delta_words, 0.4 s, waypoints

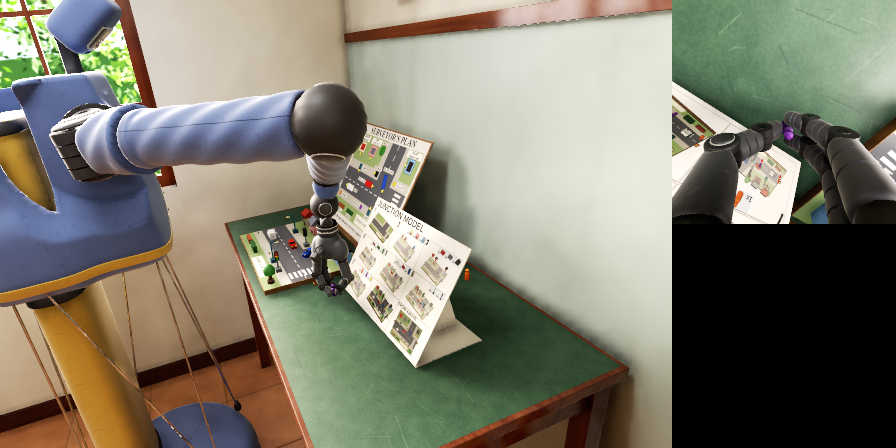R -67 652 1047, 1 100 1, -83 0 55, 0, tips 0 -13 176, 15 9 178, -15 10 178. Base. Camera 702, -4 39 92, 100 10 0

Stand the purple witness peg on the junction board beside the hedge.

R left 75 up 70 away 109 ccw 19 tipleft 1t500504499i500498499m500497498 B500500500
